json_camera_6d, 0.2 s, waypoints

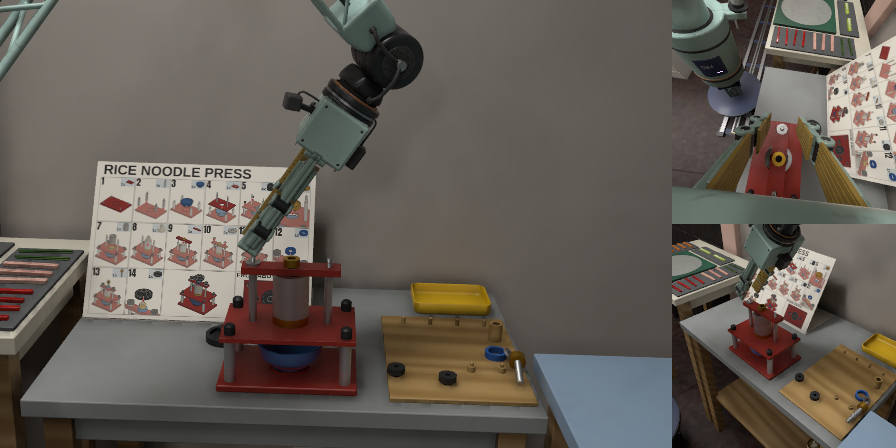R -123 13 1316, -58 78 24, 0 -29 96, 52. Camera 1406, 3 -95 -30
{"arm": {"position": [-0.123, 0.013, 1.316], "rotation": [-0.812, -0.558, -0.170, 0.001, -0.293, 0.956], "gripper": 0.052}}

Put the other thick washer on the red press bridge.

{"arm": {"position": [-0.096, -0.009, 1.314], "rotation": [-0.832, -0.539, -0.131, 0.028, -0.277, 0.961], "gripper": 0.054}}
